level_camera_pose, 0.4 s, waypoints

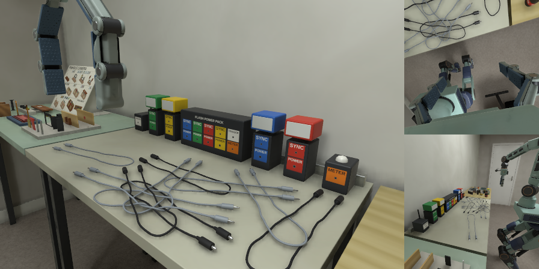R -149 50 319, 0 100 0, 74 0 -68, 138. Base. Camera 312, 0 27 96, 100 -2 0
R463512330500600500574500432138 B500500500

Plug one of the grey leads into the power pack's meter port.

R463524330500600500574500433138
